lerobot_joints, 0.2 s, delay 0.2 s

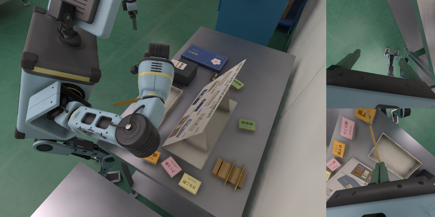R joints 145 46 -94 117 -63 96 70, 405 -191 1019, -10 -1 -99, -3 100 0, 1. L joints 146 69 -89 118 110 -108 52, 404 343 1048, 0 1 -100, -1 -100 -1, 110. Torso joints 359. Base. Camera 300 -752 1677, 15 58 -80, 97 -25 0
{"right_j1.pos": 145.3, "right_j2.pos": 46.1, "right_j3.pos": -94.4, "right_j4.pos": 117.5, "right_j5.pos": -63.1, "right_j6.pos": 96.1, "right_j7.pos": 70.1, "right_grip.pos": 1, "left_j1.pos": 146.4, "left_j2.pos": 69.2, "left_j3.pos": -89.1, "left_j4.pos": 118.0, "left_j5.pos": 110.4, "left_j6.pos": -107.9, "left_j7.pos": 51.7, "left_grip.pos": 100, "t1.pos": 358.6, "forward.pos": 0.0, "left.pos": 0.0, "turn_left.pos": 0.0}

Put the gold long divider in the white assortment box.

{"right_j1.pos": 136.9, "right_j2.pos": 29.1, "right_j3.pos": -94.9, "right_j4.pos": 105.2, "right_j5.pos": -71.1, "right_j6.pos": 93.8, "right_j7.pos": 44.8, "right_grip.pos": 0, "left_j1.pos": 146.5, "left_j2.pos": 69.3, "left_j3.pos": -89.0, "left_j4.pos": 118.0, "left_j5.pos": 110.5, "left_j6.pos": -107.9, "left_j7.pos": 51.7, "left_grip.pos": 100, "t1.pos": 358.2, "forward.pos": -0.1, "left.pos": 0.1, "turn_left.pos": 0.0}
